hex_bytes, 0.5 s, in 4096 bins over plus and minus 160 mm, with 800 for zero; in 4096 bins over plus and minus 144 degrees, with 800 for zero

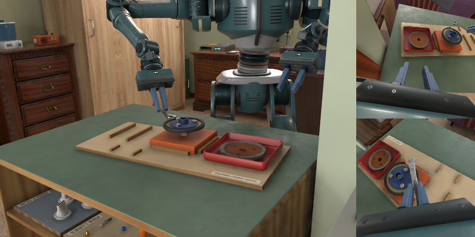R -61 280 1028, 21 77 -61, -95 1 -31, 12. L 321 238 1045, -50 70 -50, -70 1 71, 36. Base. Camera 396, -1 30 96, 100 4 0

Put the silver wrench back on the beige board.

83BAC98CF8897F5751FFF800800800800800800AC4800800800
